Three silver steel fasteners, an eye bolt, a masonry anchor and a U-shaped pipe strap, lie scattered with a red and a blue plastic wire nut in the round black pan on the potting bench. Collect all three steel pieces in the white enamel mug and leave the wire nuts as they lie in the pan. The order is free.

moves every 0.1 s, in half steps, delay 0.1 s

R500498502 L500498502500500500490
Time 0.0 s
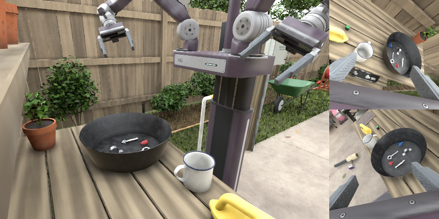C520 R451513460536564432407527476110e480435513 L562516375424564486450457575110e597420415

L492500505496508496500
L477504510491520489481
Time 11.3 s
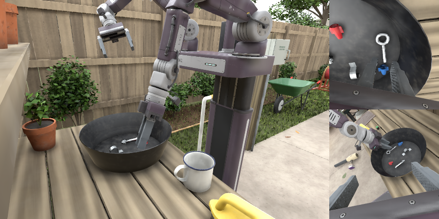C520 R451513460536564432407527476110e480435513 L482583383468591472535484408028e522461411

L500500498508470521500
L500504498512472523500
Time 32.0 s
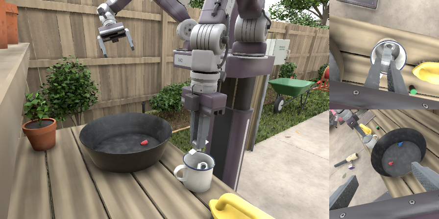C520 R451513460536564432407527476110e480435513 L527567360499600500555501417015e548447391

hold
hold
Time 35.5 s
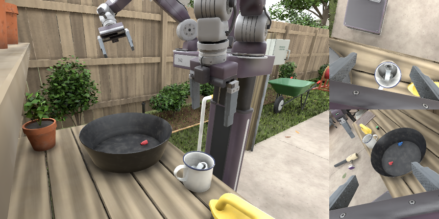C520 R451513460536564432407527476110e480435513 L534549370513598518556508418110e552438397

hold
hold
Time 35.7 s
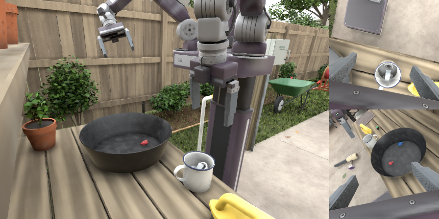C520 R451513460536564432407527476110e480435513 L534549370513598518556508418110e552438397

done
